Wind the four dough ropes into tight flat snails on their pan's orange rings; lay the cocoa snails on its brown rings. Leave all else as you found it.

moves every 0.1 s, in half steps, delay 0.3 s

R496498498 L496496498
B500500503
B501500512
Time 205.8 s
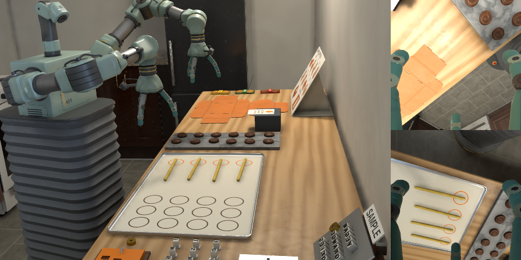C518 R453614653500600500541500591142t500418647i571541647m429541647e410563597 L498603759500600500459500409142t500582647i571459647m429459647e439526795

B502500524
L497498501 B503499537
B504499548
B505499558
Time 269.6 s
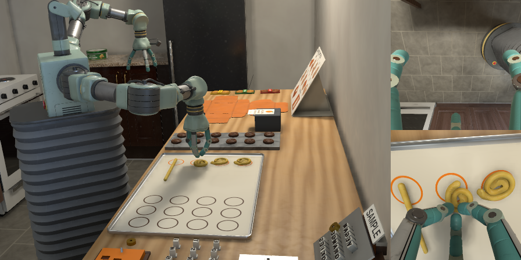C518 R491651649500600500563500422008t500488647i510506647m490506647e454583589 L427602842500600500534500406142t500582647i571459647m429459647e359526828

R496498500500562500500
R496498498500532500500
R498498499
hold
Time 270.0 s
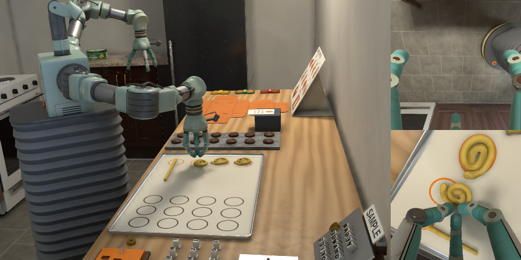C518 R490651649500600500493500400008t500488647i510506647m490506647e453586589 L427602842500600500534500406142t500582647i571459647m429459647e359526828

hold
R504508502
R508518502
R513528502
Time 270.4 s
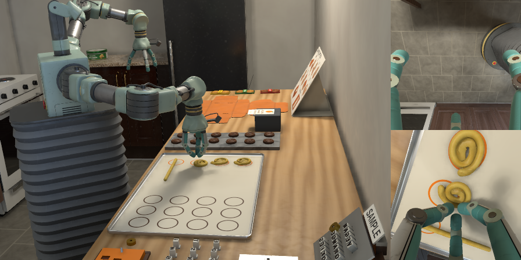C518 R490651649500600500479500402008t500488647i510506647m490506647e453586589 L427602842500600500534500406142t500582647i571459647m429459647e359526828

R513530502
R508524502
R504518502500496500500
R499510502501480498500
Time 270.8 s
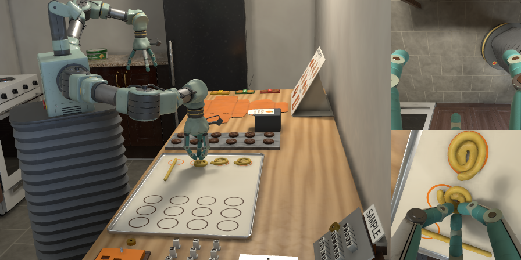C518 R492654649500600500479500402008t500488647i510506647m490506647e454587589 L427602842500600500534500406142t500582647i571459647m429459647e359526828

R495504504501456498500
R493500510501416498500
R493498514500384500500
R492498516500360500500
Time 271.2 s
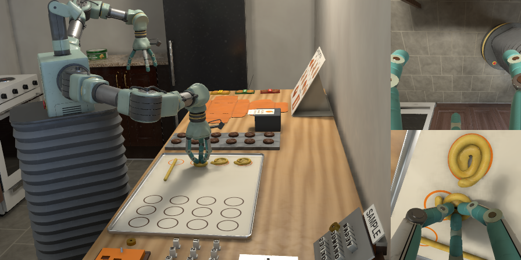C518 R493658649500600500484500401008t500488647i510506647m490506647e455589590 L427602842500600500534500406142t500582647i571459647m429459647e359526828

R492498516500350500500
R492498516500346500500
R490498515500346500500
R491498513500348500500
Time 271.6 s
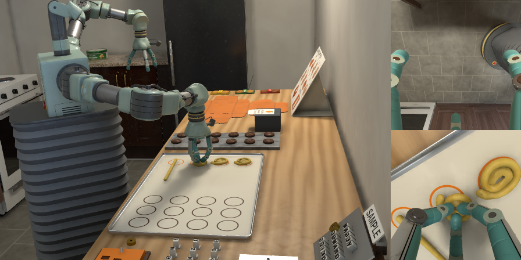C518 R492658651500600500546500411008t500488647i510506647m490506647e456588591 L427602842500600500534500406142t500582647i571459647m429459647e359526828

R494496512501352498500i501500500e513478514
R495498511500376500500
R496496507500406500500
R496490503500444500500
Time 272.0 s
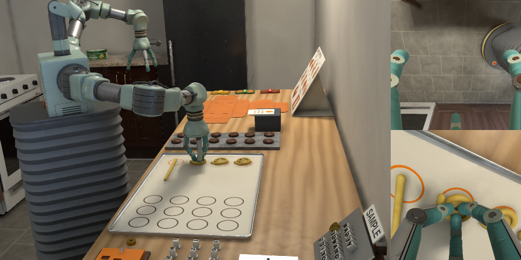C518 R491658654500600500598500478008t500488647i510506647m490506647e457585593 L427602842500600500534500406142t500582647i571459647m429459647e359526828

R495482502500476500500t500501500i499500500m500499500
R490476502500508500500t500507497i492495496m508495496
R485472503500534500500t500513493i484491490m516491490
R470470507500572500500t500501500i499499500m501500500
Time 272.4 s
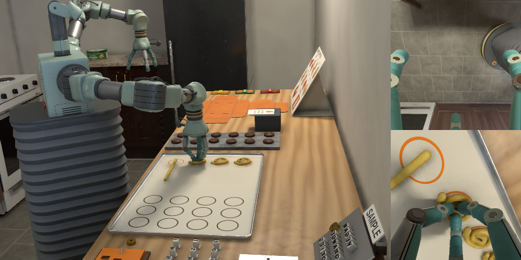C518 R490657655500600500596500529008t500488647i511506647m490506647e458582594 L427602842500600500534500406142t500582647i571459647m429459647e359526827

R452472511500604500500t500502499i496498498m504498498
R432478515500626500500t500508496i490494494m510494494
R422486516500634500500t500498501i502501501m498501501
R420492515500638500500t500501500i499499500m501499500
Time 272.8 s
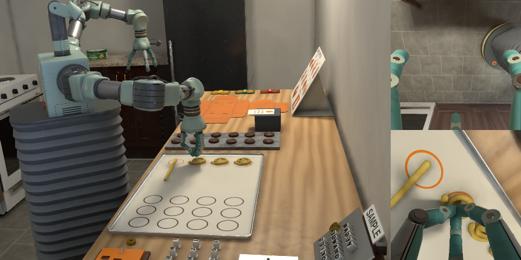C518 R488653656500600500600500507000t500492645i507504645m493504645e458581594 L427602842500600500534500406142t500582647i571459647m429459647e359526827

R425496515500636500500
R440498512500618500500t500499501i501501501m499501501
R457498509500594500500i501501501m499501501
R478498504502558501500
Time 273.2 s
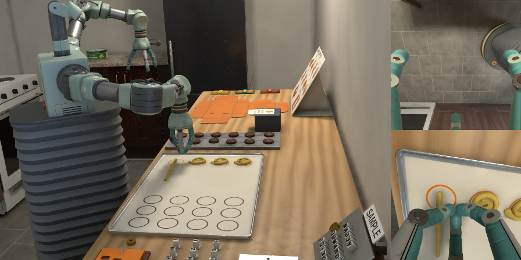C518 R475651659500600500578500437001t500491646i507504646m493504646e456583592 L426602842500600500534500406142t500582647i571459647m429459647e359526827

hold
hold
R498498499500502500500
R498498499
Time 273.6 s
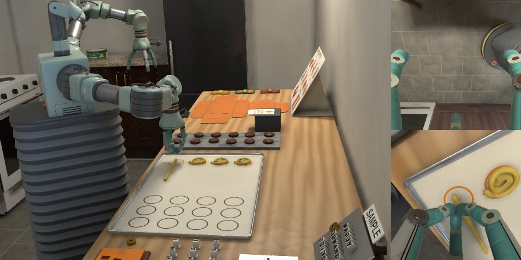C518 R469651660500600500538500407003t500490647i508505647m492505647e456586591 L427602842500600500534500406142t500582647i571459647m429459647e359526827

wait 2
R497508501
R497520501
R497530501
R497532501
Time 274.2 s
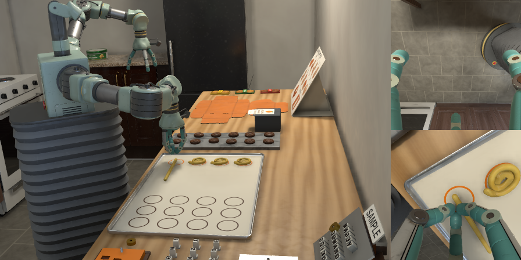C518 R469651660500600500536500407003t500490647i508505647m492505647e455587591 L427602842500600500534500406142t500582647i571459647m429459647e359526827

R499528502
R500520500500504500500
R500512500500520500500
R498504499500542500500
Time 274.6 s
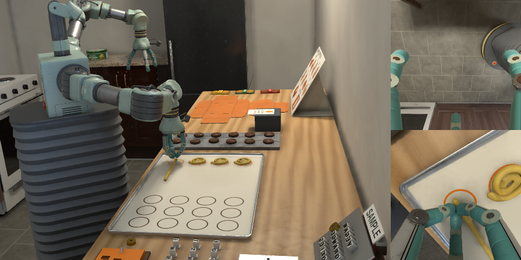C518 R469656661500600500536500407003t500490647i508505647m492505647e456588592 L427602842500600500534500406142t500582647i571459647m429459647e359526827

R500500500500578500500
R500498500500610500500
R504498500500632500500
R505498498500642500500e499514502
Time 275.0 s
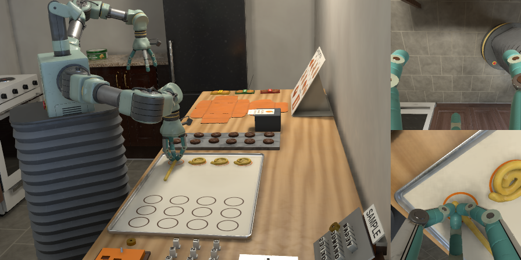C518 R469658661500600500523500403003t500490647i508505647m492505647e456590592 L427602842500600500534500406142t500582647i571459647m429459647e359526827

R506498496500644500500
R507498495500640500500
R505500494500618500500
R505498494500588500500
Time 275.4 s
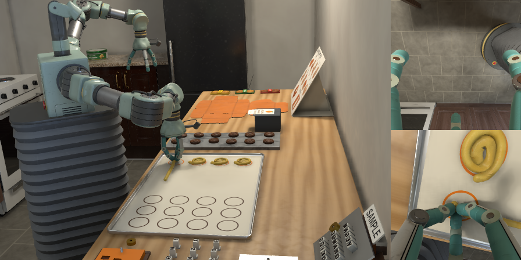C518 R470658661500600500452500412003t500490647i508505647m492505647e455593592 L427602842500600500534500406142t500582647i571459647m429459647e359526827

R503490495500552500500
R500482496500528500500
R498476495500524500500
R496474487498536499500
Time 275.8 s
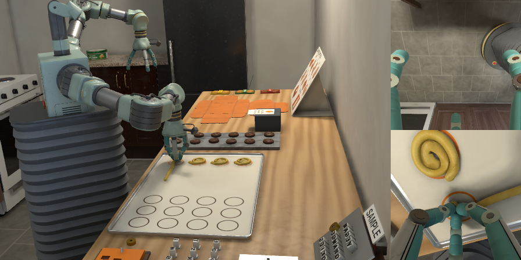C518 R471658660500600501409500458003t500490647i508505647m492505647e454595591 L427603842500600500534500406142t500582647i571459647m429459647e359526828

R493472470498568499500
R493472452500598500500
R489476434500620500500
R486482426500630500500
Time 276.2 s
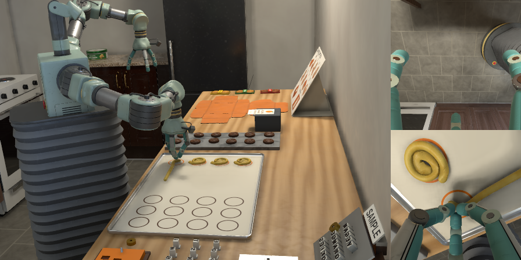C518 R471655659500600500403500475003t500490647i508505647m492505647e454595591 L427603842500600500534500406142t500582647i571459647m429459647e359526828

R485490420500634500500
R483494419500634500500
R483498419500634500500
R481498418499634502500
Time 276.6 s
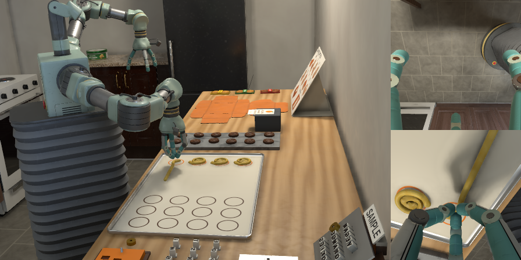C518 R469652649500600500408500540003t500490647i508505647m492505647e446593583 L426602842500600500534500406142t500582647i571459647m429459647e359526828

R480498420499634502500
R478498419500634500500
R478498424500634500500
R479498431500632500500
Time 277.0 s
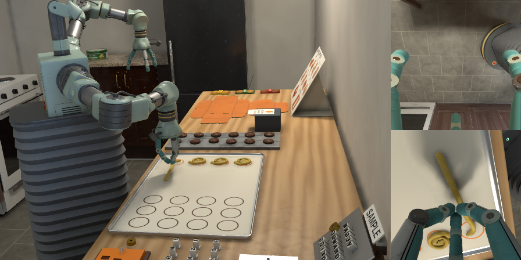C518 R467651635500600500461500592003t500490647i508505647m492505647e434588574 L427602842500600500534500406142t500582647i571459647m429459647e359526828

R483498446500614500500
R488496462500590500500
R492498480500556500500
R496498491
